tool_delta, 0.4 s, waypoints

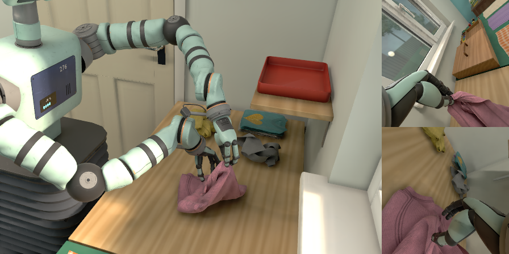R 70 650 783, 15 95 -29, 67 11 73, 42, tips 12 12 104, 18 66 105, 3 66 105. L 107 502 657, 15 98 -13, -38 17 91, 0, tips 11 -31 106, 18 -42 105, 3 -41 106. Base. Camera 723, 1 52 86, 100 -2 0

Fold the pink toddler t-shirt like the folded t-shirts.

R505504522499500500501t500500500i500499500m500500500 L501500500500500500500t502484495i499509497m501506497 B500500500
